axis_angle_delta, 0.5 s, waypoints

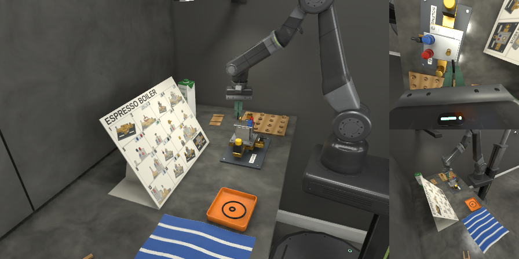R 502 -46 160, 1 0 -100, 90 43 1, 4. Base. Camera 83 992 664, 47 -75 -46, -86 -51 -4

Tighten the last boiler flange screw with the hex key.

position: -0.1 0.0 -0.4; rotation: -0.01 0.01 1.00 8.4; gripper: 0.0
base: 0.0 0.0 0.0
